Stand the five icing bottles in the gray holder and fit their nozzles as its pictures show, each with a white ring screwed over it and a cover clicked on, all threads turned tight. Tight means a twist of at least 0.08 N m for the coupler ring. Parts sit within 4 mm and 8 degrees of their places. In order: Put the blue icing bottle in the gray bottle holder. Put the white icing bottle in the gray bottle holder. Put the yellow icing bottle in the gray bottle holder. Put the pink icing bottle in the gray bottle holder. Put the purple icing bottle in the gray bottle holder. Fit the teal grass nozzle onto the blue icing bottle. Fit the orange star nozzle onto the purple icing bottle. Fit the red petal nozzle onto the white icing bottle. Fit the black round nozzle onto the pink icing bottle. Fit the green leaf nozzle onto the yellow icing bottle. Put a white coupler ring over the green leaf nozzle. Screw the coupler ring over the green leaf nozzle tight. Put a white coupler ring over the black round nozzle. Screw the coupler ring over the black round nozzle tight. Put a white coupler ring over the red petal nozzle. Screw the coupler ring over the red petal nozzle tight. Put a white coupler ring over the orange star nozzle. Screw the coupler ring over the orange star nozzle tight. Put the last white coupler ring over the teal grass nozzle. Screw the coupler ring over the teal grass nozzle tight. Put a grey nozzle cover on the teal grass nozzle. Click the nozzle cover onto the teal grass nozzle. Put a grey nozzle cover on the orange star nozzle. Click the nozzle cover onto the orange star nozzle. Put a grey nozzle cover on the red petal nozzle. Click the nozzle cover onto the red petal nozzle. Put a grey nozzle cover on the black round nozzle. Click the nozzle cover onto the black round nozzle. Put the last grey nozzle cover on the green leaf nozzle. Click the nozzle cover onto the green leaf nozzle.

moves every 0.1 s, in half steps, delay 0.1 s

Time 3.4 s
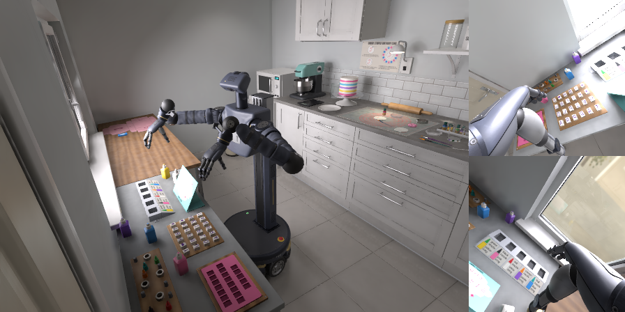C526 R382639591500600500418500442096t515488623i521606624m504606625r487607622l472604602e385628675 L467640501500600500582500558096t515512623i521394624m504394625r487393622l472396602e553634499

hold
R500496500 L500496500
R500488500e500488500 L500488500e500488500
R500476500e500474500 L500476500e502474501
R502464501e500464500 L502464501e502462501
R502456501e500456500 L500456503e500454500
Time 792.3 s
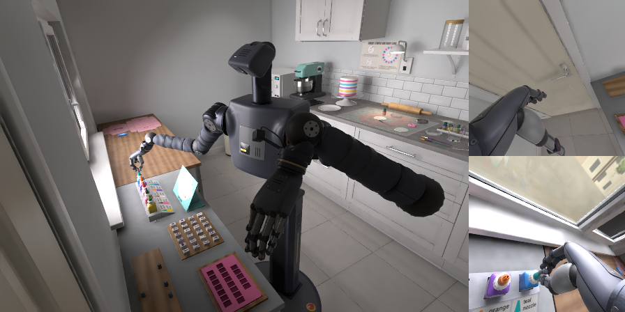C526 R342680597493600500401493507006t515536624i524558625m506556625r490540562l479540556e445640575 L511597356500600500568500574096t515512623i521394624m504394625r487393622l472396602e596591371

R500498500t500508497r500500497l500500498
R500488500m499496498l500500498
R502480501r500501497l500500498
R502478501l500501498
R500480500t501509498i499495498m500495498
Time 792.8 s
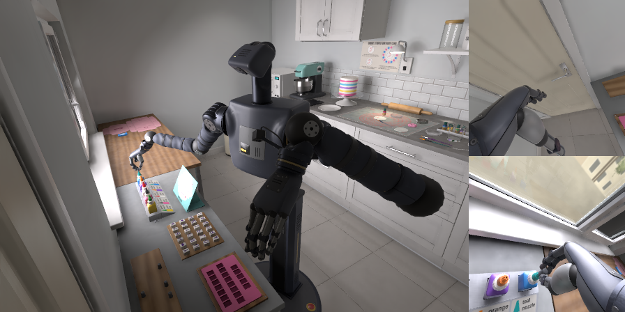C526 R342678597493600500401493507006t515536623i524558625m506556625r491540559l479540553e446640575 L511597356500600500568500574096t515512623i521394624m504394625r487393622l472396602e596591371

R500488500
R500496500r499501499l500501499
hold
Rt502510497r499502499
R500502500
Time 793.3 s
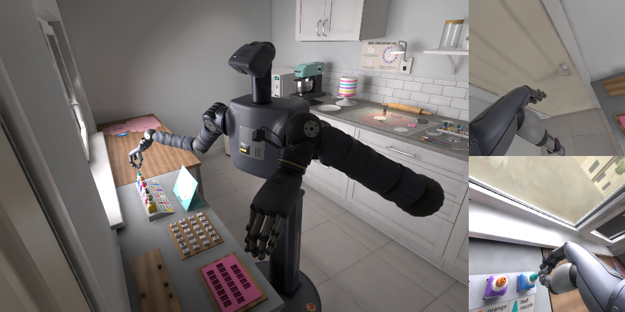C526 R342675597493600500401493507005t515536624i524557625m506556625r490541556l478542551e445639576 L511597356500600500568500574096t515512623i521394624m504394625r487393622l472396602e596591371

R499510502
R497518501
R497522501
R497522501
R499518502
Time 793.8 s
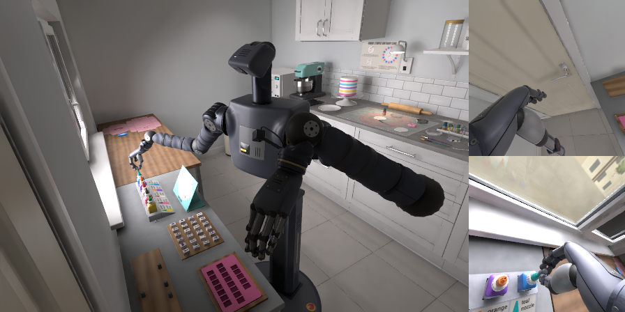C526 R342678597493600500400493507005t515536624i524557625m506556625r490543556l478542551e445639575 L511597356500600500568500574096t515512623i521394624m504394625r487393622l472396602e596591371

R500516500
R500512500
R500508500
hold
hold
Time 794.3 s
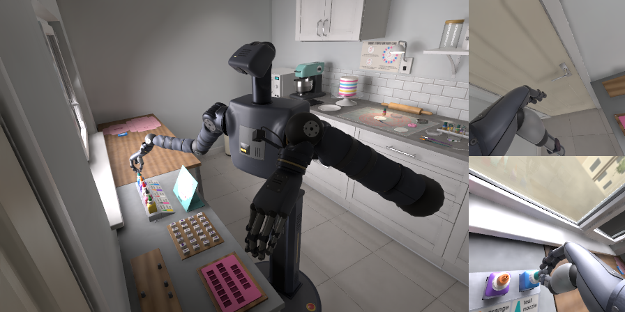C526 R342682597493600500401493507005t515536624i524557625m506556625r490543556l478542551e445640574 L511597356500600500568500574096t515512623i521394624m504394625r487393622l472396602e596591371

Rt501507498i499497499m500497499
R500500500500502500500t500503499i500499499m500499499
R500494500t500499500i500501500m500501500
R500484500500498500500t500498500i500502500m500502500
R500476500t500497500i500503500m500503500
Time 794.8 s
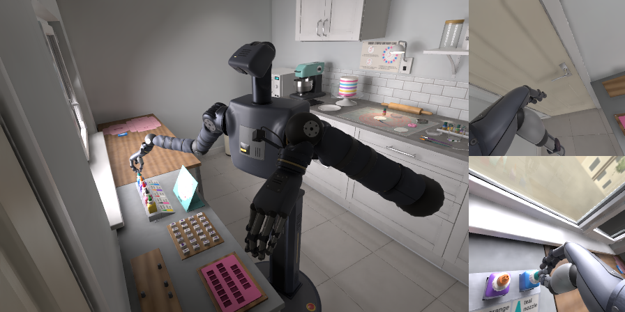C526 R342682597493600500401493508007t515535624i524558625m507557625r490543556l478542551e445640574 L511597356500600500568500574096t515512623i521394624m504394625r487393622l472396602e596591371

R500474500
R500484500
Rm500503500r500498504l501498503
Ri499501500r500499504l500499503
Rt500499500r500498507l500499504
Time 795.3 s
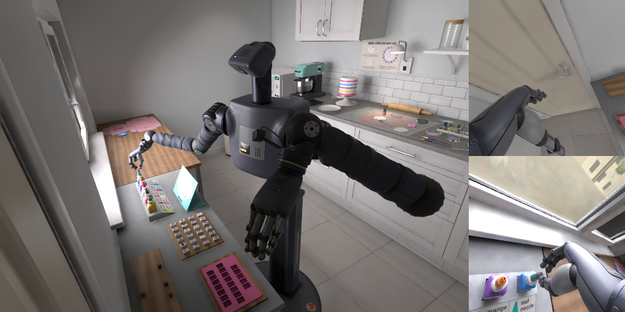C526 R342677597493600500400493507013t515532624i524561625m507560625r490542556l478542551e445639575 L511597356500600500568500574096t515512623i521394624m504394625r487393622l472396602e596591371

Rt500504500i499497500m500496500r500499508l500498507
R500498500500502500500r500499506l501498506
R498498499m500495500
R498500499t500504500i500496500m500495500
R500502500t500504500m500495500
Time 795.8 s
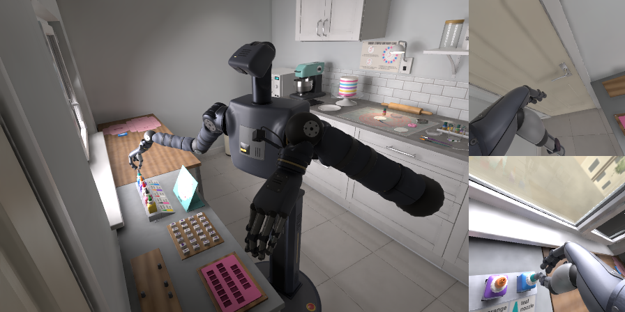C526 R342677597493600500401493508007t515536624i523559625m507557625r490540566l479539560e445639575 L511597356500600500568500574096t515512623i521394624m504394625r487393622l472396602e596591371

R500502500500498500500i500496500m500495500
R500502500t500504500i500496500m500496500
R500502500t500504500i500496500
R500506500i500496500
R500514500t500504499i500498500m499497499l500500499
